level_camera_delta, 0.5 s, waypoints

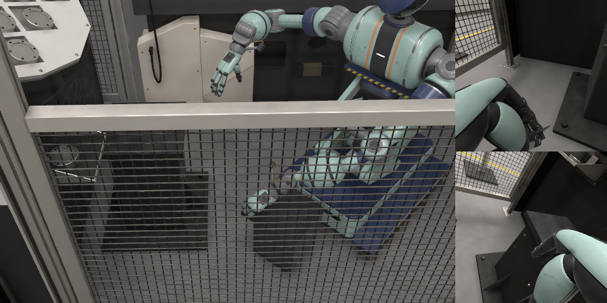R -7 1203 1606, 0 100 1, -70 0 -71, 96, tips 15 -12 123, 21 106 124, 4 106 125, -13 107 122. L 60 1517 1267, -32 87 38, 73 -3 68, 2, tips 15 -37 123, 20 -55 124, 5 -53 124, -12 -53 120. Camera 1793, -1 70 72, 100 1 0

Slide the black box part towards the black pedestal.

R500500500500500500500 L500497596503546499498t506463479i499521490m500511494r500501499
